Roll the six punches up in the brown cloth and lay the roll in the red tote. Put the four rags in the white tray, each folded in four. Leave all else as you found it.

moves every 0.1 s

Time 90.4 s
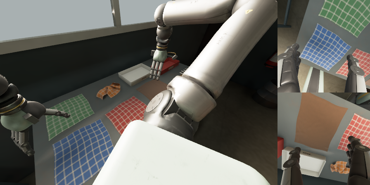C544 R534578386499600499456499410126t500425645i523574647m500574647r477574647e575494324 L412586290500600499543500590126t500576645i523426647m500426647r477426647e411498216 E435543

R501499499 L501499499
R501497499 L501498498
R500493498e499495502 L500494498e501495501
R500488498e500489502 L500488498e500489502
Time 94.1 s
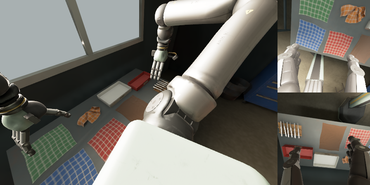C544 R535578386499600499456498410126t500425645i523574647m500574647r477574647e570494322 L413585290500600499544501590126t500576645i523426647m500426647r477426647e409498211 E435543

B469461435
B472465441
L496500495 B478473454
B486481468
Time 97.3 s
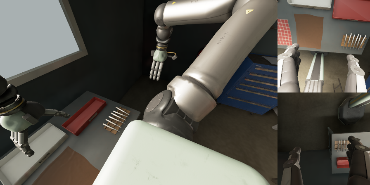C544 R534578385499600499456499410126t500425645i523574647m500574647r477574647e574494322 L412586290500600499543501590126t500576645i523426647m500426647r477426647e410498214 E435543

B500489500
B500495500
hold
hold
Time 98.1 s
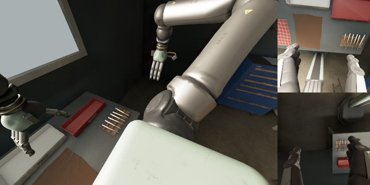C544 R534578386499600499456499410126t500425645i523574647m500574647r477574647e575494324 L412586290500600499543500590126t500576645i523426647m500426647r477426647e412498216 E435543

hold
hold
E505501
E525506
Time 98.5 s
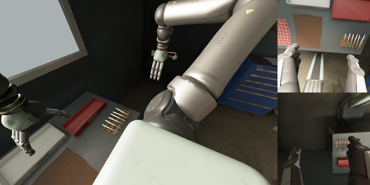C544 R536577385500600499455499410126t500425645i523574647m500574647r477574647e576494323 L412586291501600499544500590126t500576645i523426647m500426647r477426647e411498217 E436544

E556513
E590520
E616526
E627528
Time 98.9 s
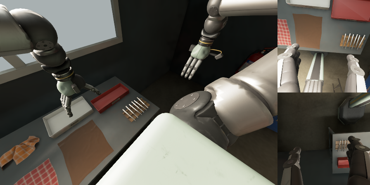C549 R592576362499600499425499434126t500425645i523574647m500574647r477574647e606492289 L442584321500600499575500566126t500576645i523426647m500426647r477426647e414496252 E458549

R500499498 E620527
E598522
E564514
hold
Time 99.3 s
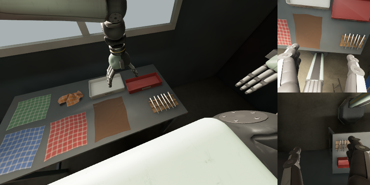C554 R637574317499600500405499468126t500425645i523574647m500574647r477574647e621490244 L483582338500600499595500532126t500576645i523426647m500426647r477426647e429494286 E481554

hold
hold
hold
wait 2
R490504501t500501500i500499500m500499500r500499500 L492502496500497500500e497497497
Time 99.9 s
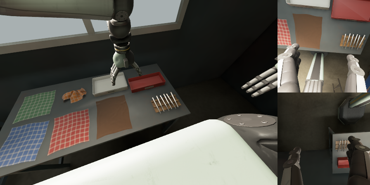C554 R639574314499600500404499471126t500425645i523574647m500574647r477574647e621490242 L485582338500600499596500530126t500576645i523426647m500426647r477426647e431494288 E482554

R481510503t500504500i500496500m500496500r500496500 L485504493500493500500e490495494
R473515505t500508500i500492500m500492500r500492500 L478506491500491500500e483498495
R468518506t500510500i500490500m500490500r500490500 L474507491500489500500
R467519506t500510500i500490500m500490500r500490500 L473508490500488500500
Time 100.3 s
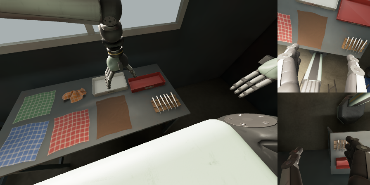C554 R629580316499600499404499471116t500432645i523566647m500566647r477566647e624493243 L477585336500600499591501542126t500576645i523426647m500426647r477426647e423493286 E482554

R467519507t500508499i500490499m500490499r500490499 L473508490500487500500
R467519507t500507499i500489499m500489499r500489499e502502515 L473507490500487500500
R467520507t500506500i500489500m500489500r500489500e500498518 L473507489500487500500
R467519506t500507500i500489500m500489500r500489500e503504520 L473508489500488500500
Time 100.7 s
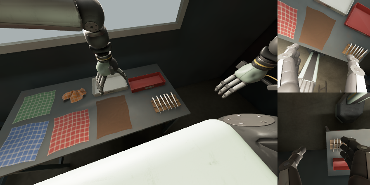C554 R615589320499600499404499471094t500441645i523553646m500553646r477553646e626495249 L466588332500600499581501558126t500576645i523426647m500426647r477426647e412496283 E482554

R466520507t500507500i500489500m500489500r500489500e508511522 L472508489500487500500
R467520507t500508500i500489500m500489500r500489500 L473508490500487500500
R468519507501500500500t500509500i500488500m500488500r500488500 L473508490500488500500
R467519506t500510500i500488500m500488500r500488500 L473508490500488500500
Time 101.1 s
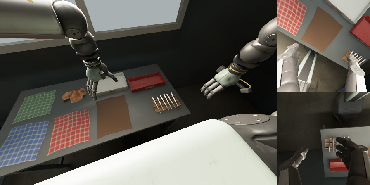C554 R601598324500600499404500471074t500448645i523540647m500540647r477540647e629500260 L454592328500600499569500573126t500576645i523426647m500426647r477426647e401499280 E482554

R466519506t500510500i500488500m500488500r500488500 L473508489500487500500
R466519506t500510500i500488500m500488500r500488500 L473508490501487500500
R468519507t500510500i500488500m500488500r500488500 L473508490500487500500e482505488
R468520507t500510500i500495500m500495500r500495500e493510537 L473508490500487500500
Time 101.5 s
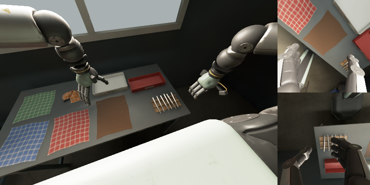C554 R587607328500600500404500471050t500459645i523526647m500526647r477526647e631509274 L443596325500600500553500585126t500576645i523426647m500426647r477426647e392502274 E482554

R467520507t500511500i500495500m500495500r500495500e487502538 L473507490500487500500
R466519506t500512500e484502540 L472508489500487500500
R466519506t500513499e484507539 L472508489500487500500
R467520507t500504499i500497500m500497500r500497500e480503538 L473508489500487500500
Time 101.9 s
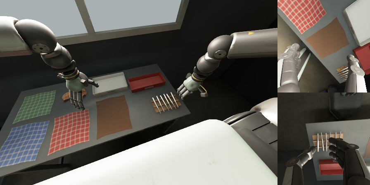C554 R573616331500600500404500471033t500471645i523522647m500522647r477522647e625510291 L431600321501600500536500593126t500576645i523426647m500426647r477426647e383505268 E482554

R468520507t500514496i500492498m500492498r500492498 L473508490500488501500
R467520506t500502500i500499500m500499500r500499500 L472509490500488501500
R468521506t500504500i500499500m500499500r500499500 L472511490500487500500
R469522507t500499501i500504501m500504501r500504501 L470514490500487500500
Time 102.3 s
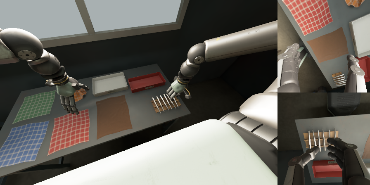C554 R561624335500600499404500471022t500478644i523518646m500518646r477518646e612508307 L421603318500600500520500598126t500576645i523426647m500426647r477426647e376509262 E482554

R471524508t500500501 L470517491500487500500
R474525507 L470521492500487500500
R477525507 L471523493500488500500
R481525506501499501500 L472525494501489500500
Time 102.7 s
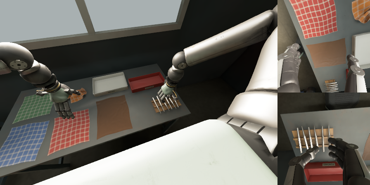C554 R548636339501600499404500471026t500477645i523521647m500521647r477521647e598512320 L407613314500600499498501600126t500576645i523426647m500426647r477426647e370516256 E482554

R484525507 L473527494501489500500
R487524506 L474528495500489500500
R489524506 L474529495500490501500
R490523506 L476528497500491501500
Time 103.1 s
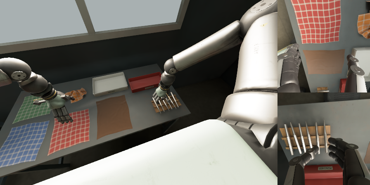C554 R542647342500600500405500470026t500477645i523521647m500521647r477521647e590518328 L395625313500600500483500598126t500576645i523426647m500426647r477426647e365524252 E482554

R490523506 L477527496500490500500
R491518505500499500500e482510510 L481521497501492500500
R494513503e480505508 L487516497501495500500
Re487500504 L493508498e498509500
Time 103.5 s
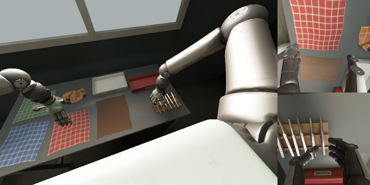C554 R539655345500600500405500469026t500477645i523521647m500521647r477521647e582523332 L387635312500600500471500596126t500576645i523426647m500426647r477426647e363529250 E482554

R500501499 L498501499500499501500
hold
L502498499
hold
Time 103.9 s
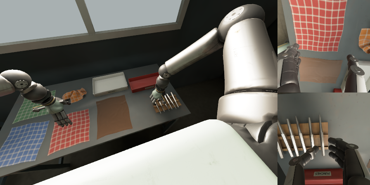C554 R538656345500600500405500469026t500477645i523521647m500521647r477521647e581523333 L386636312500600500471500596126t500576645i523426647m500426647r477426647e363531250 E482554

hold
L501499499
R501499498
hold
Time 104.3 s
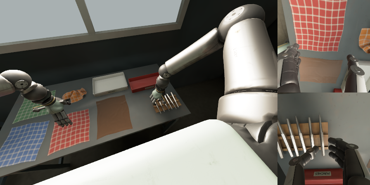C554 R538656345500600500405500469026t500477645i523521647m500521647r477521647e581522332 L386636312500600500471500596126t500576645i523426647m500426647r477426647e363531250 E482554

hold
hold
R504490499e511497496
R508480498e522494491
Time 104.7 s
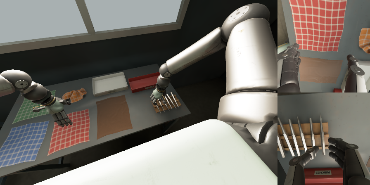C554 R540653344500600500405500469026t500477645i523521647m500521647r477521647e583522332 L387636312500600500471500596126t500576645i523426647m500426647r477426647e363531250 E482554

R513471497500501500500e524488487 L501498498
R514468497
R512471498
R508480498
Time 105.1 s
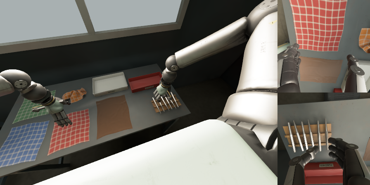C554 R544641344500600500405500470026t500477645i523521647m500521647r477521647e592515325 L386635312500600500471500596126t500576645i523426647m500426647r477426647e363531250 E482554

R504489499
hold
hold
hold
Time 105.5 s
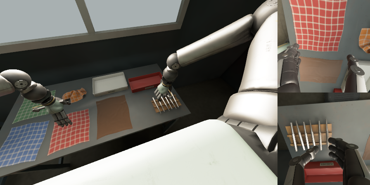C554 R545639344500600500405500470026t500477645i523521647m500521647r477521647e594514324 L386636311500600500471500596126t500576645i523426647m500426647r477426647e363531250 E482554

hold
R502499499
R504498501501501500500
R507497503501502500500
R510496504501502500500
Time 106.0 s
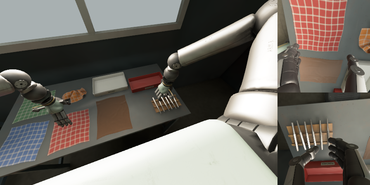C554 R547639344500600501404500471026t500477645i523521647m500521647r477521647e595513323 L386635311500600500471500596126t500576645i523426647m500426647r477426647e363531250 E482554

R513494506502503499500
R516493507502504499500e506493494
R519491508503504499500e507492492
R521490508503505499500e510493490
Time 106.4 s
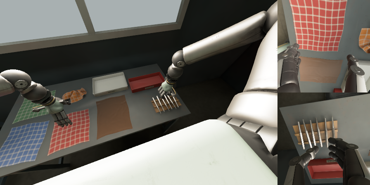C554 R553636348501600504403502476026t500477645i523521647m500521647r477521647e599511320 L386636311500600500471500596126t500576645i523426647m500426647r477426647e363531250 E482554

R524490508503506499500e513495489
R527489509503506499500e514495487
R528489508503507499500e515494486
R530489507504508500500e517495483
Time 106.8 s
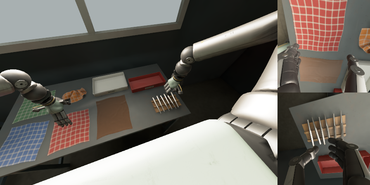C554 R564632352503600508401504486026t500477645i523521647m500521647r477521647e606509313 L386636311500600500471500596126t500576645i523426647m500426647r477426647e363531250 E482554

R531489505504508500500e518496482
R530490503503508500500e518499482
R530491502503508501500e519501481
R530493499502509501500e520503480
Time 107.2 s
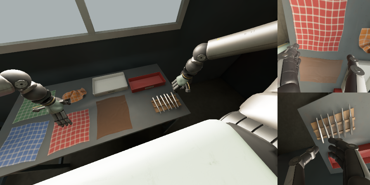C554 R577628354503599512400503498026t500477645i523521647m500521647r477521647e615508304 L386636312500600500471500596126t500576645i523426647m500426647r477426647e363531250 E482554

R530495496502510501500e520505479
R529499494501510502500
R526502492501510503500
R523505489500510503500e520515480
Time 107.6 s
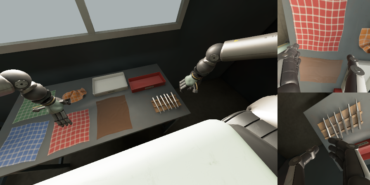C554 R588628352501599514401499513026t500477645i523521647m500521647r477521647e624512293 L386636312500600500471500596126t500576645i523426647m500426647r477426647e363531250 E482554

R519509487500509503500e519519481
R514512486499509504500e517522483
R507515486498508505500e516525485
R501517486498506506500e514529488
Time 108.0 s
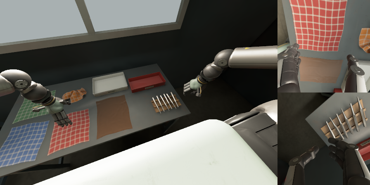C554 R594633347496599512404493526026t500477645i523521647m500521647r477521647e632521285 L386635312500600500471500596126t500576645i523426647m500426647r477426647e362531250 E482554

R495519485497505506500e513532490
R488519486497504506500e509534495
R482520487497502506500e508535496
R477520488497500507500e504537500
